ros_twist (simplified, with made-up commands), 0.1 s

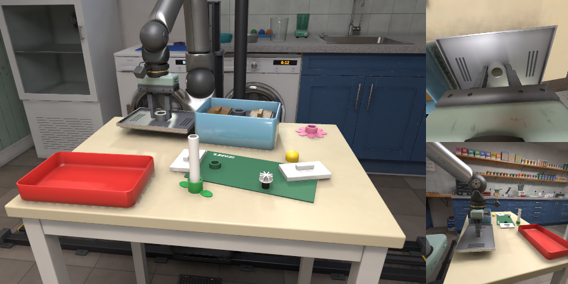R 374 -59 51, 0 0 -100, -13 -99 0, 39. Camera 1230 224 360, -90 -13 -41, -14 99 -1

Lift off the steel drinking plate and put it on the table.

twist: {linear: {x: 0.002, y: -0.002, z: -0.077}, angular: {x: 0.00, y: 0.00, z: 0.00}}
gripper: {position: 0.000}
